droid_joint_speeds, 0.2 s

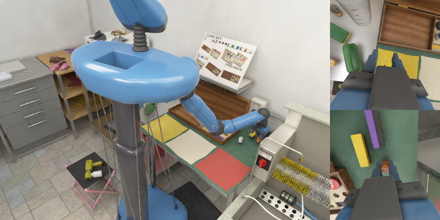R joints 41 30 73 5 -92 -24, 525 -573 906, 19 -6 -98, -27 -96 0, 23. L joints -12 -7 140 2 -99 -3, 443 129 1026, 54 -16 -83, -28 -96 0, 44. Torso joints 722. Base. Camera -844 -687 1949, 70 44 -56, 53 -85 0

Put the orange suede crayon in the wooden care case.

[0.00, 0.03, 0.13, 0.00, -0.16, 0.01, 0.80, 0.00, 0.00, 0.00, 0.00, 0.00, 0.00, 0.53, 0.000, 0.000, 0.000, 0.00]
